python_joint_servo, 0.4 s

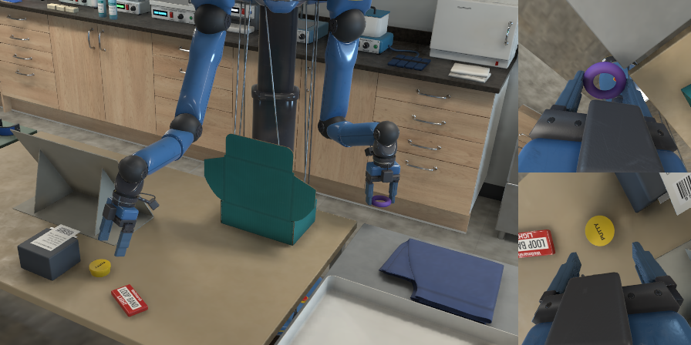R joints 19 29 69 -11 -80 31, 628 -448 71, 23 -28 -93, -76 -65 0, 88. L joints 25 -11 125 0 -110 -15, 339 339 83, 6 3 -100, 18 -98 -2, 66. Torso joints 712. Base. Camera 2016 -48 1007, -89 0 -45, -2 100 3
right.servo_j([0.331, 0.498, 1.205, -0.190, -1.389, 0.541])
right.gripper.move(0.088)
left.servo_j([0.443, -0.193, 2.177, -0.002, -1.919, -0.264])
left.gripper.move(0.066)
torso.move(0.712)
base.move(0.000, 0.000, 0.000)

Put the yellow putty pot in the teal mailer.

right.servo_j([0.335, 0.613, 1.004, -0.253, -1.336, 0.739])
left.servo_j([0.444, -0.194, 2.178, -0.001, -1.919, -0.265])
left.gripper.move(0.056)
